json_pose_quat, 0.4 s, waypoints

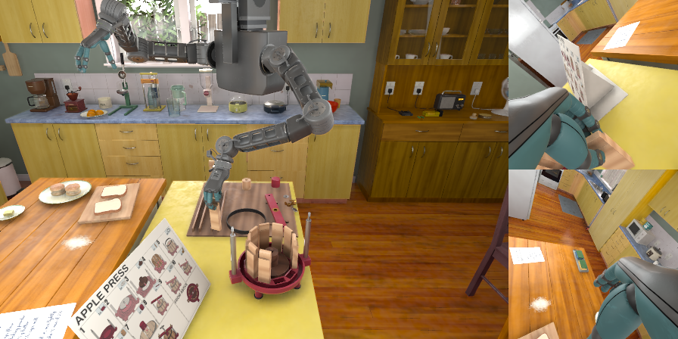R 602 -198 1525, 0 0 -100, 100 0 0, 96, tips 15 -12 123, 21 106 124, 4 106 125, -13 107 122. L 476 268 1058, -1 3 -100, -95 -32 0, 13, tips 15 -32 124, 24 -59 126, 7 -60 125, -10 -42 57. Base. Camera 1124 1054 1692, -67 -60 -44, -67 74 0
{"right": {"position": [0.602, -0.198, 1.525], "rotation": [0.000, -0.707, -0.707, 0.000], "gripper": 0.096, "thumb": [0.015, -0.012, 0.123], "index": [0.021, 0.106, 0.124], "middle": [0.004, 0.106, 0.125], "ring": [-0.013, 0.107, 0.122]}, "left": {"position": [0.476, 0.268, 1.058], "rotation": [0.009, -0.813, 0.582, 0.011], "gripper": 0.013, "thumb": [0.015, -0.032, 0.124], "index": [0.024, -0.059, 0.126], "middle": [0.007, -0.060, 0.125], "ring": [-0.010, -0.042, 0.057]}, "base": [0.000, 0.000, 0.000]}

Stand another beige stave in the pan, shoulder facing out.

{"left": {"position": [0.509, 0.359, 1.118], "rotation": [0.018, -0.903, 0.427, 0.030], "gripper": 0.000, "thumb": [0.016, -0.046, 0.120], "index": [0.023, -0.051, 0.123], "middle": [0.006, -0.054, 0.122], "ring": [-0.010, -0.042, 0.056]}}
